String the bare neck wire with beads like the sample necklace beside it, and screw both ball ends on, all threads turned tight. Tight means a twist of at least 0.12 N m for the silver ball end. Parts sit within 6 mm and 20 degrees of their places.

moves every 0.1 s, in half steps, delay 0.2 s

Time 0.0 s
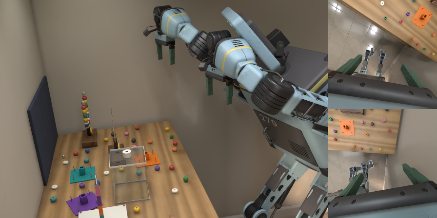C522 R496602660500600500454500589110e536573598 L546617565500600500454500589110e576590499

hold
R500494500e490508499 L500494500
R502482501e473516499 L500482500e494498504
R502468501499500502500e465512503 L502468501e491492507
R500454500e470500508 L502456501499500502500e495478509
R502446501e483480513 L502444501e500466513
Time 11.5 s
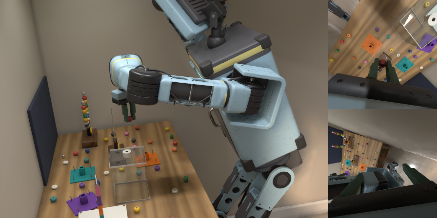C522 R549571675466594498572527564110e501529638 L457632574500600500426500432020e482575502

L449444512500472500500
L463466508499480502500
L482484504
L494496500500498500500
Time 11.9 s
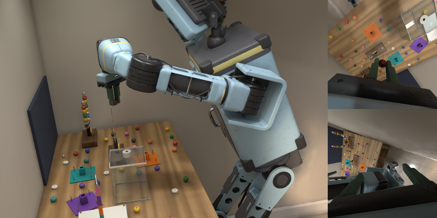C522 R549571675466594498572527564110e501529638 L445618577500600500444501417020e483570510

hold
hold
L496522501
L492546504
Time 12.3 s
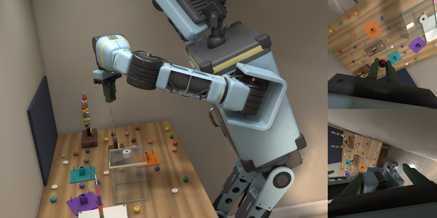C522 R549571675466594498572527564110e501529638 L443617577500600500446500416020e483570511

L495556502
L497548501499500502500
L498530499
L500510500
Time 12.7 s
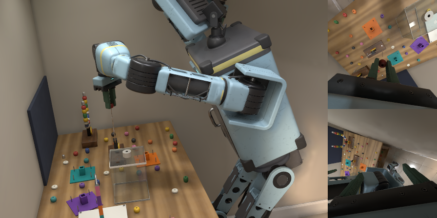C522 R549571675466594498572527564110e501529638 L442626578500600500446500416020e481575511

hold
hold
L500514500
L499528502e497508501
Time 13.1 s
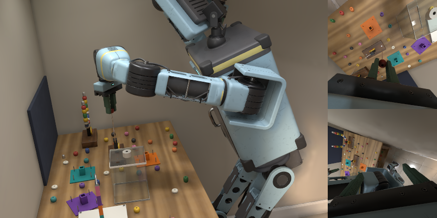C522 R549571675466594498572527564110e501529638 L442629578499600500446500416020e481576510

L499532502e498510499
L500528500e499508497
L500528500e499510497
L500528500e496516501
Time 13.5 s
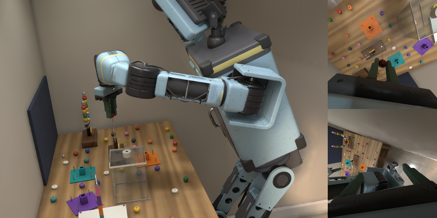C522 R549571675466594498572527564110e501529638 L442635578499600500446500416020e480578510

L500520500e496514501
Le497506501
L500498500500500500500
L500498500
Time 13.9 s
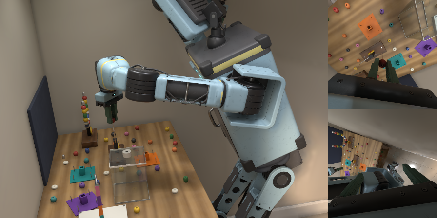C522 R549571675466594498572527564110e501529638 L442639578500600500446500416020e480580510

L500502500500500500517
hold
hold
hold
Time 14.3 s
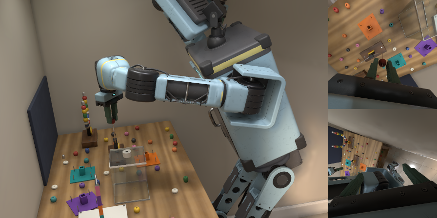C522 R549571675466594498572527564110e501529638 L442639578500600500446500416037e480580510

L501496498500498500500
L509476493501490498500
L521460482500480494500
L546466459501470492500
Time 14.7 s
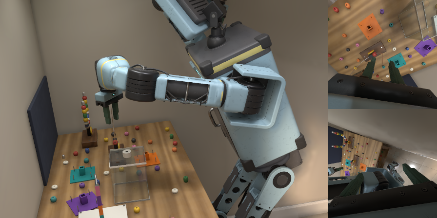C522 R549571675466594498572527564110e501529638 L443637578500600500449500414037e480579509

L570486440501464492500
L580504428501464492500
L582516429501464492500
L581526431501462492500e535496411
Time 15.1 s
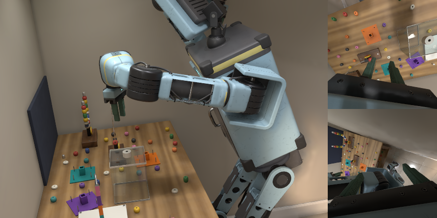C522 R549571675466594498572527564110e501529638 L456633566505600501472503404037e484576494

L579532432501462490500
L576540433501462490500
L574546434499462489500
L570552438499464491500
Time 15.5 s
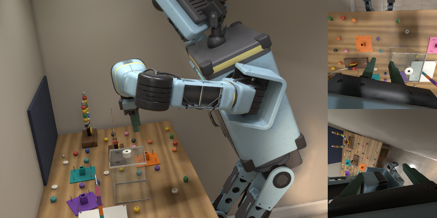C522 R549571675466594498572527564110e501529638 L473640550511599505501505400037e492577475

L570556440501464492500
L566562443501464492500
L561570445501464492500
L555576451501462492500e547538451
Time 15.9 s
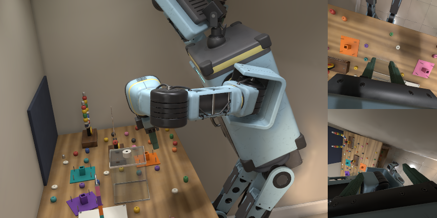C522 R549571675466594498572527564110e501529638 L488652537515598509529504404037e503584459

L551582456501462492500
L542590466501464492500
L530592474501466492500
L519578483500472494500
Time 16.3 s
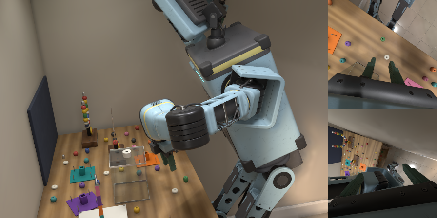C522 R549571675466594498572527564110e501529639 L499670528518597515555503417037e513594449

L507556492499480496500e504524499
L501528498499490497500
hold
hold
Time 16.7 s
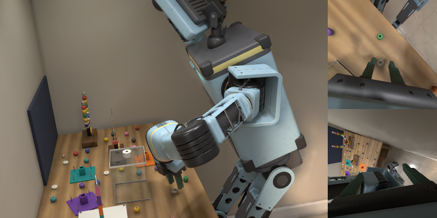C522 R549571675466594498572527564110e502528638 L502682526519597518568500426037e515600448

hold
L497510501
L495522502
L495524502
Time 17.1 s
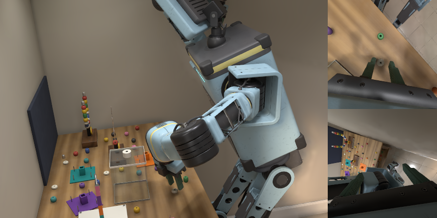C522 R549571675466594498572527564110e501528638 L502683526519597517568500426037e514601448

L497520501
L500512500
hold
hold
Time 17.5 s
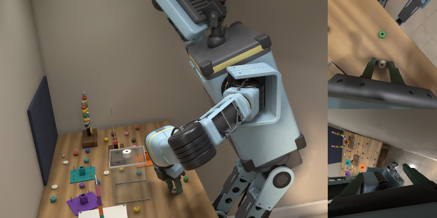C522 R549571675466594498572527564110e501529638 L501688526519597517567500426037e513603449

L500500500500500500463
hold
hold
hold
L500494500
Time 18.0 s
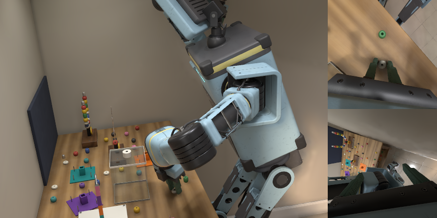C522 R549571675466594498572527564110e501528638 L501688526519597517567500426023e513603449

L505472504
L510444508500498500500
L512422519e501462496
L508408532500498500500e486452510
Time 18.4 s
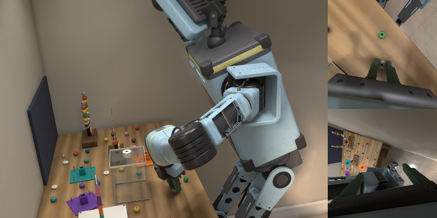C522 R549571675466594498572527564110e501529638 L502683526519597517568500426022e514600448

L498406544500498500500e474452521
L484410552e464452532
L471420560501498498500e453454543
L461426563e451458551
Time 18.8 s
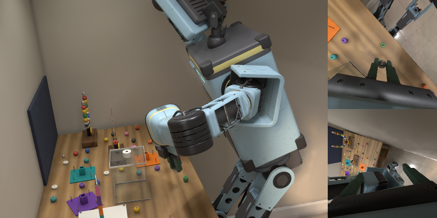C522 R549571675466594498572527564110e501529638 L502664534518597517569500428022e509590452

L452434566502498501500e453460556
L445440566502496501500
L441446566
L437450567
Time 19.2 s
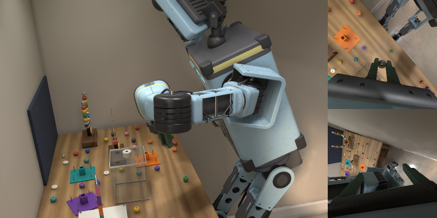C522 R549571675466594498572527564110e501528638 L493648548518597518570500429022e498581465

L433454566500498500500
L429460564
L425464563501498503500
L423468562501496503500
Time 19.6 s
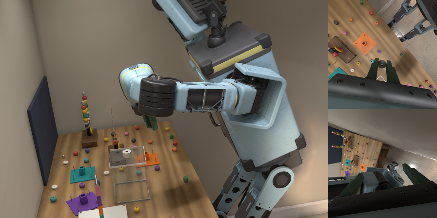C522 R549571675466594498572527564110e501528638 L479637562519597518571499430022e489577480

L419472557
L416476553500498500500
L410480545
L410488532502498501500
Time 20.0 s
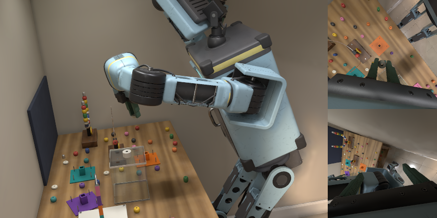C522 R549571675466594498572527564110e501528638 L462630576518597519572500431022e483576497

L430498507501496503500
L455506484
L479506482
L493502491
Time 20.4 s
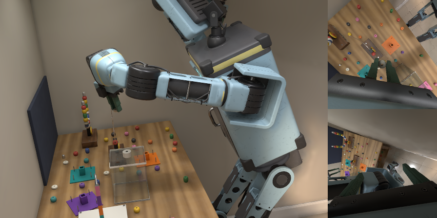C522 R549571676466594498572527564110e501528638 L445628581517597519574500432022e481578507

hold
hold
L500514500
L499526497
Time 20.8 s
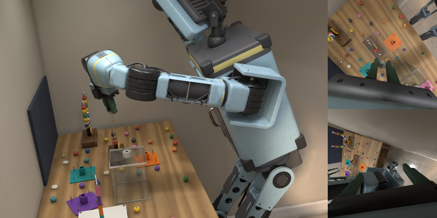C522 R549571675466594498572527564110e501528638 L443629579517597519574501433022e481578507

L499528497
L500524500
L499520502
L500516500499500497500
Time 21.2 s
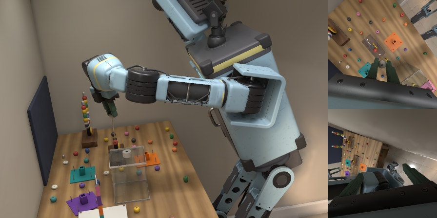C522 R549571675466594498572527564110e501528638 L443634579517597519574501433022e480581506

L500510500
L500504500500500500500
hold
hold
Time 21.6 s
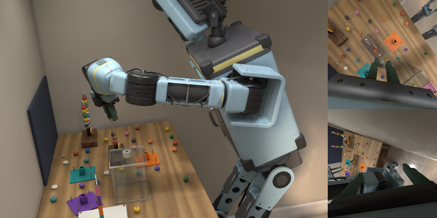C522 R549571675466594498572527564110e501528638 L443637579518597519574500432022e480582507

L500500500500500500515
hold
hold
hold
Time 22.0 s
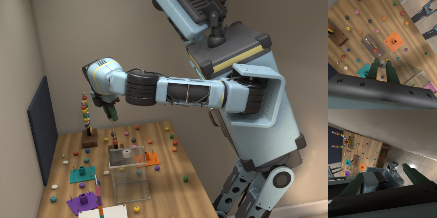C522 R549571675466594498572527564110e501528638 L443637579517597519574500432033e480582506

L498488495
L494466487
L488474468
L477516443
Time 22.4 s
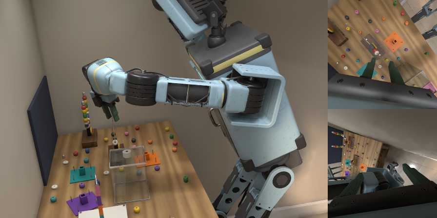C522 R549571675466594498572527564110e501528638 L442635578517597519574500432037e480580506

L472556429
L471574431
L474580440
L477582445
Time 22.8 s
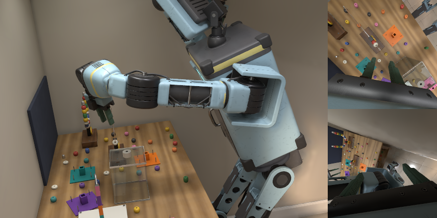C522 R549571675466594498572527564110e501528638 L438640566518597519574500432037e481586498

L479584446
L478586448
L479588450
L480590453
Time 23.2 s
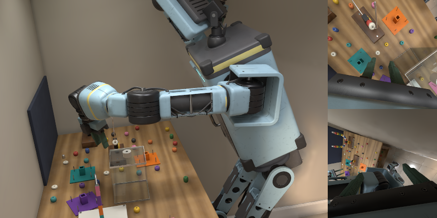C522 R549571675466594498572527564110e501528638 L432658554518597519574500432037e481596493

L483580462
L490560475e499526504
L494536487
L499514496
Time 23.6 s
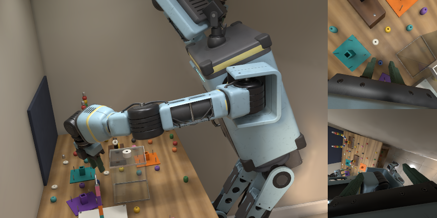C522 R549571675466594498572527564110e501529638 L428676545518596519574500432037e482605493

hold
hold
hold
L496506501
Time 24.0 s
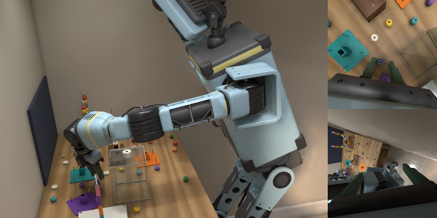C522 R549571675466594498572527564110e501529638 L428680544517597519574500432037e482606493

L492514504
L494524504
L497530503
L500530500
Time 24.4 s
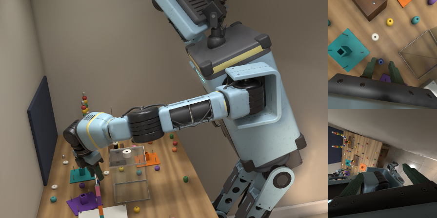C522 R549571675466594498572527564110e501529638 L427682544518597519574500432037e481608495

L500526500
L498516499
hold
hold
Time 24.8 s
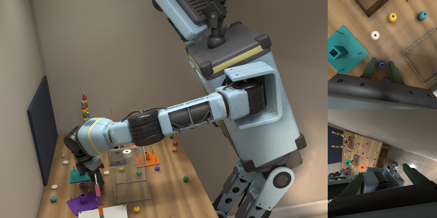C522 R549571675466594498572527564110e501529638 L427688544518597519574500432037e481611497

hold
L500500500500500500463
hold
hold
hold
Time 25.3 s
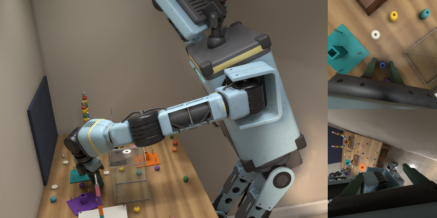C522 R549571675466594498572527564110e501529638 L427688544517597519574500432020e481611497

hold
hold
L500484500
L500458500
L500432500
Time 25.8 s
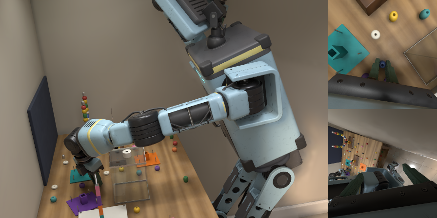C522 R549571675466594498572527564110e501529638 L427687544518597519574500432017e481610497

L503414503
L504404512
L508402520
L514406528
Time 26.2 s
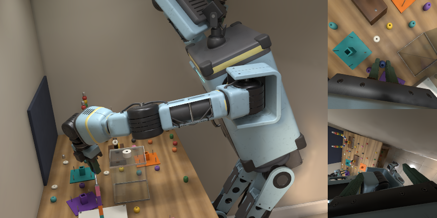C522 R549571675466594498572527564110e501529638 L427669545517597519574500432017e481600493

L517412536
L520416545
L524420553
L528426560
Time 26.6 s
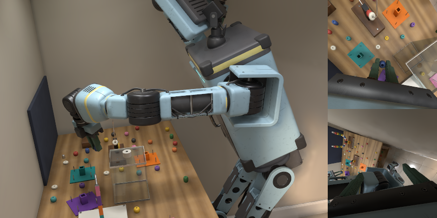C522 R549571675466594498572527564110e501529638 L431649553517597519574500433017e481590494

L530434567
L532442572
L533448577
L530466567
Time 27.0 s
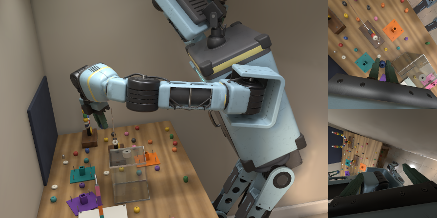C522 R549571675466594498572527564110e501529638 L437634567517597519574500432017e481582500

L523486548e502480526
L514498528e501490515
hold
hold
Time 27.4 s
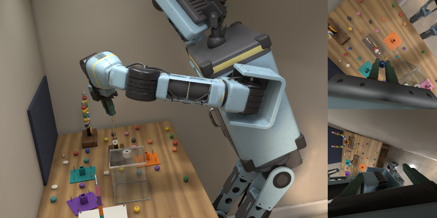C522 R549571675466594498572527564110e501528638 L443630578517597519574500432017e481578507

hold
hold
L500508500
L498516499
L498522499
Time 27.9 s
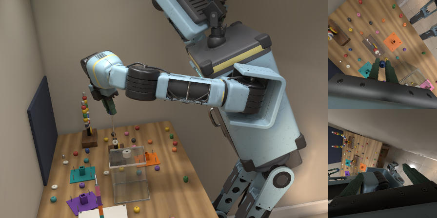C522 R549571675466594498572527564110e501528638 L443630579517597519574500432017e481578507

L498524499
L500532500
L500534500499500502500
L500524500
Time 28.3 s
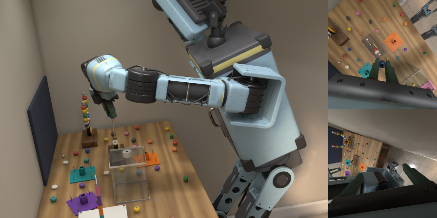C522 R549571675466594498572527564110e501528638 L442635578518597519574500433017e480581506

hold
hold
hold
L500498500500500500520
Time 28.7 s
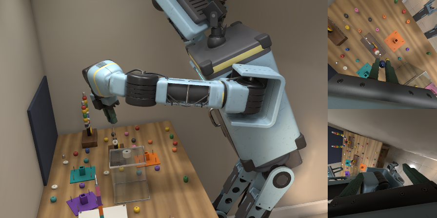C522 R549571675466594498572527564110e501528638 L442639578517597519574500432017e480583506

hold
L500500500
hold
L498486495500502500500
L494460487500504500500
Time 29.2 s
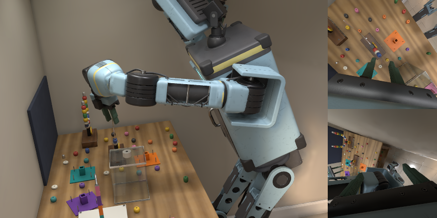C522 R549571675466594498572527564110e501528638 L442639578517597519574500432037e480583506

L487476476500506500500
L480534461500508500500
L477584456501508498500
L480600461501508498500
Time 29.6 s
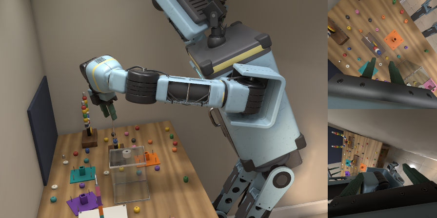C522 R549571675466594498572527564110e501528638 L440635575517597518571500430037e480583504

L483604469500510500500
L488606475499510502500
L490608480499508502500
L489608482500508500500
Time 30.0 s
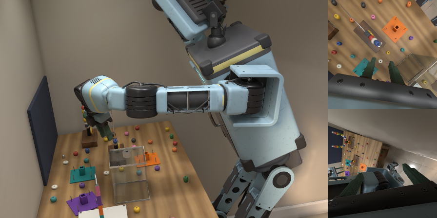C522 R549571675466594498572527564110e501528638 L436657567520597517566500425037e479595502

L493594485500508500500
L495570490499506502500
L496540492
L499516497
